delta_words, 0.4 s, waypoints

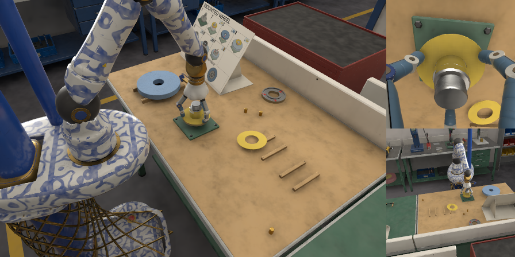R 12 695 800, 1 100 0, 99 -1 12, 89, tips 0 -52 147, 48 27 147, -45 25 147. Base. Camera 759, 0 70 72, 100 0 0

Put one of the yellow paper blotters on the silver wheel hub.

R up 39 tipaway 0 open 34t500483500i512507500m486509500
